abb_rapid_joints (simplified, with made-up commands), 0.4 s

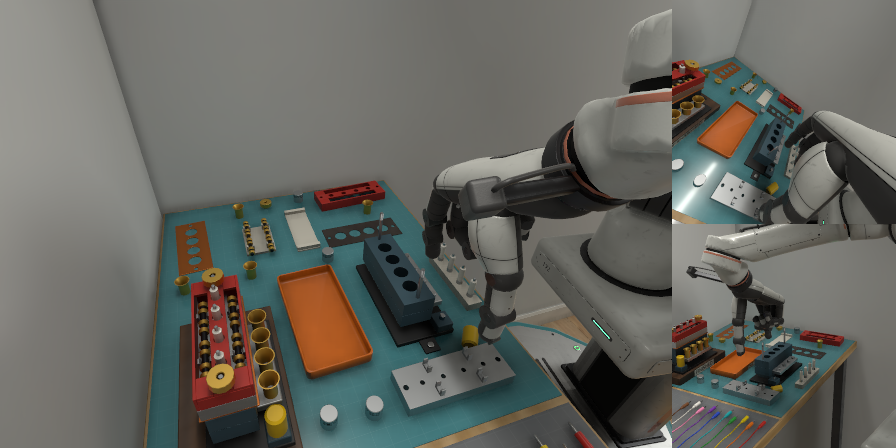R joints -34 14 92 -70 117 82, 522 166 154, -4 0 -100, 9 -100 0, 74, tips 22 2 177, 22 133 178, 9 62 105, -14 57 94, -30 56 84. Torso joints 415. Base. Camera 713 451 462, -13 -80 -59, -99 15 1
MoveAbsJ [-34.2,13.7,91.8,-70.3,117.1,81.9], v10, fine, tool0;
g_MoveTo 74.4;
Set_thumb [21.9,1.9,176.8];
Set_index [21.6,132.9,178.4];
Set_middle [9.1,62.3,105.3];
Set_ring [-14.1,56.9,93.9];
Set_little [-30.0,55.9,84.1];
Set_torso [414.8];
Set_base [0.0,0.0,0.0];

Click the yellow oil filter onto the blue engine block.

MoveAbsJ [-36.4,9.6,98.5,-68.5,110.3,74.3], v80, fine, tool0;
g_MoveTo 48.9;
Set_thumb [21.9,20.2,176.8];
Set_index [21.6,115.6,178.4];
Set_middle [9.1,62.3,105.4];
Set_ring [-14.2,56.9,94.0];
Set_little [-29.6,56.0,84.1];
Set_base [0.0,0.1,0.0];
